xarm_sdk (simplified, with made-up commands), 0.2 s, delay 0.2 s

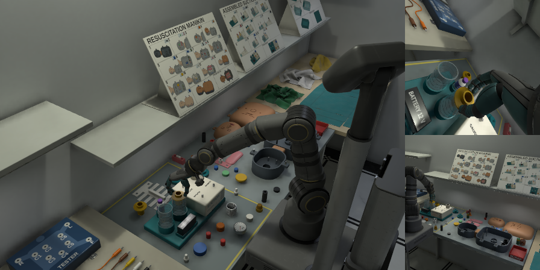R 470 159 140, 2 1 -100, 94 34 2, 38, tips 13 14 105, 20 65 106, 5 64 106. Base. Camera -160 892 1018, 48 -68 -55, -82 -58 0
arm.set_servo_cartesian([469.8, 159.1, 140.4, 178.8, 0.0, 109.8])
arm.set_gripper_position(398)
arm.move_thumb(12.9, 14.0, 104.5)
arm.move_index(20.4, 64.5, 105.7)
arm.move_middle(5.4, 64.1, 105.6)
base.move(0.0, 0.0, 0.0)

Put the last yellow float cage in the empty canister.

arm.set_servo_cartesian([472.3, 159.4, 154.1, 178.7, 0.0, 109.8])
arm.set_gripper_position(416)
arm.move_thumb(13.0, 13.1, 104.5)
arm.move_index(20.1, 65.8, 105.6)
arm.move_middle(5.4, 65.4, 105.5)
